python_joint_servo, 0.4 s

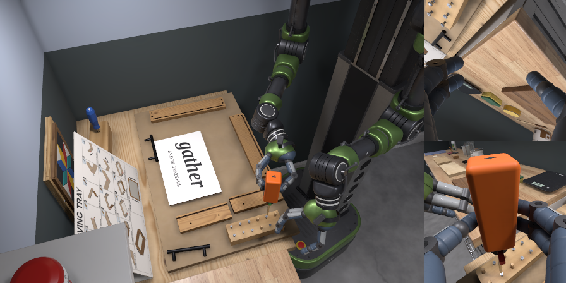R joints -35 -12 103 78 -47 14, 448 145 1075, 75 64 -18, 65 -76 1, 35, tips 0 -25 144, 12 27 146, -12 27 146. L joints 4 -15 119 -29 -84 -62, 480 282 1005, 61 -10 -79, -27 90 -33, 73, tips 0 46 145, 12 -44 146, -12 -45 147. Torso joints 784. Base. Camera 881 530 1951, -33 -55 -77, -84 55 -3
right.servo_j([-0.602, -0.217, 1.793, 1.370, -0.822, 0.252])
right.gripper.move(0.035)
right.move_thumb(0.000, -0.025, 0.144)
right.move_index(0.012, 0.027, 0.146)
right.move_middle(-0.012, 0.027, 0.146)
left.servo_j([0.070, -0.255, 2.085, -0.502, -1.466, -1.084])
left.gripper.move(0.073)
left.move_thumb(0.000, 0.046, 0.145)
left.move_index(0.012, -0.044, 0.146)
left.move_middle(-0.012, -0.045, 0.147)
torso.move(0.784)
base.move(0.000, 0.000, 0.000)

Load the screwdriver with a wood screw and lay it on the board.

right.servo_j([-0.598, -0.215, 1.774, 1.388, -0.822, 0.225])
right.gripper.move(0.020)
right.move_thumb(0.000, 0.009, 0.128)
right.move_index(0.012, -0.006, 0.132)
right.move_middle(-0.012, -0.005, 0.133)
left.servo_j([0.070, -0.256, 2.086, -0.502, -1.465, -1.084])
left.move_index(0.012, -0.045, 0.147)
left.move_middle(-0.012, -0.044, 0.147)
